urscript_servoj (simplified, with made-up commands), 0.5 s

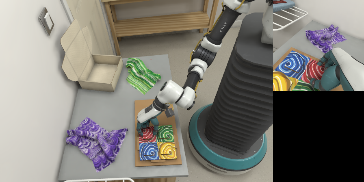R joints 9 17 94 -9 -68 73, 509 -396 836, 32 16 -94, 47 -89 1, 25, tips 15 19 124, 15 73 125, 6 45 63, -10 43 56, -22 42 51. Torso joints 375. Base. Camera 820 -206 1602, -51 -35 -78, -44 89 -11
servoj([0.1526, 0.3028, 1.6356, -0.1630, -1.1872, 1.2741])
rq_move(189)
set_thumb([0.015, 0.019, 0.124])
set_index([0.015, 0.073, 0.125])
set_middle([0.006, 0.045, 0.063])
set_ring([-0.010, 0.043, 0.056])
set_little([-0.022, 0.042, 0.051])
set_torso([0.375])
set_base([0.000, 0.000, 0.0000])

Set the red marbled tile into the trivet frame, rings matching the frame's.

servoj([0.1487, 0.3075, 1.6398, -0.1561, -1.1859, 1.2787])
rq_move(167)
set_thumb([0.015, 0.012, 0.124])
set_index([0.015, 0.080, 0.126])
set_middle([0.007, 0.045, 0.064])
set_ring([-0.011, 0.042, 0.056])
set_little([-0.021, 0.041, 0.051])
set_base([0.000, 0.000, -0.0004])
